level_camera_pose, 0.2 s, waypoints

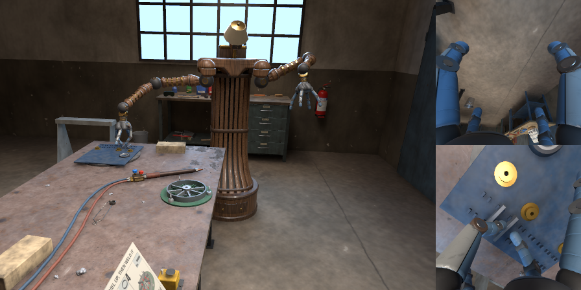R -738 752 2319, -1 99 -14, -100 0 9, 16, tips 0 -18 179, 145 0 158, 0 18 179, -146 0 158. L 667 407 2255, 7 95 -32, 55 23 80, 195, tips 0 110 179, 110 0 179, 0 -110 179, -110 0 179. Base. Camera 1571, 1 31 95, 100 -3 0
R316688830499599486400500509016t500500500i500500500m500500500r500500500 L667602814507595468555523580195t500500500i500500500m500500500r500500500 B500500500

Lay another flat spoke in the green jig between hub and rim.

R316692830499599486400500509016
